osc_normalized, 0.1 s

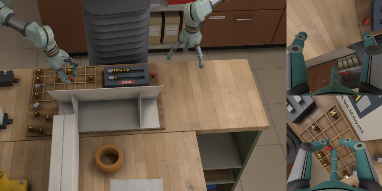R 428 -259 927, 13 32 -94, 34 -91 -26, 31, tips 0 -23 147, 20 12 147, -20 12 147. L 443 259 991, 0 0 -100, 0 -100 0, 142, tips 0 82 147, 71 -41 147, -71 -41 147. Base. Camera 1572 -191 2214, -60 14 -78, 19 98 2

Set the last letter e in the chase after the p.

[0.081, -0.119, 0.002, -0.036, -0.071, 0.140, 0.57, 0.000, 0.000, 0.000, 0.000, 0.000, 0.000, 0.000, 0.000, 0.000, 0.000, 0.000, 0.000, 0.000, 0.000, 0.000, -1.00, 0.000, 0.000, 0.000, 0.000, 0.000, 0.000, 0.000, 0.000, 0.000, 0.000, 0.000, 0.000]
